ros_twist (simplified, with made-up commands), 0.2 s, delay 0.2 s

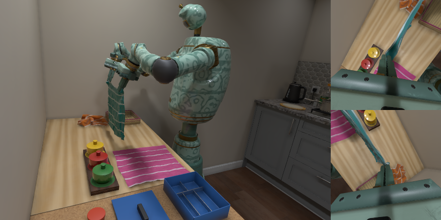R 524 -91 337, 24 35 -90, 97 0 26, 2. L 434 160 334, 39 -14 -91, -75 -62 -23, 2. Base. Camera 351 1169 537, -15 -95 -28, -99 12 10

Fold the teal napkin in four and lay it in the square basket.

right_twist: {linear: {x: 0.000, y: 0.000, z: 0.000}, angular: {x: 0.00, y: 0.00, z: 0.00}}
right_gripper: {position: 0.005}
left_twist: {linear: {x: 0.000, y: 0.000, z: 0.000}, angular: {x: 0.00, y: 0.00, z: 0.00}}
left_gripper: {position: 0.000}
cmd_vel: {linear: {x: 0.000, y: 0.000}, angular: {z: 0.00}}
